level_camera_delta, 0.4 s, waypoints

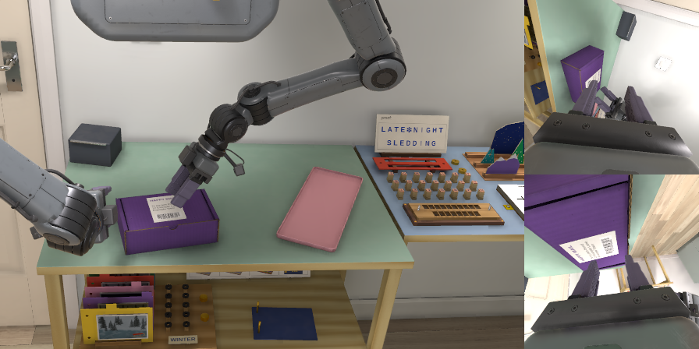R -138 749 1168, -53 82 -23, 33 -4 -94, 47. L -263 685 1014, 3 35 94, -12 -93 35, 50. Base. Camera 870, 4 50 86, 100 -8 0

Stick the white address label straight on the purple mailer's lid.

R568450505503500501503 L501500500500500500500 B500500500
